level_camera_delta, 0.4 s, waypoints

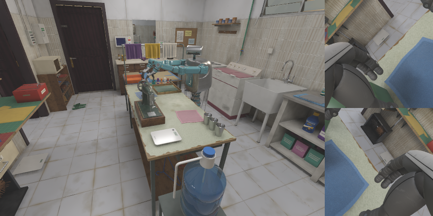R -215 573 2000, 0 100 0, -80 0 -60, 56, tips 15 11 125, 21 82 125, 4 82 125. L -144 574 1835, 0 100 1, 97 0 23, 55, tips 15 -12 124, 21 -82 125, 4 -82 125. Base. Camera 1576, 0 46 89, 100 -1 0

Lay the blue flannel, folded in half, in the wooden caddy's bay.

R499601499500500499501t500500499i500500500m500500500 L499601500500500500501t500500500i500500500m500500500
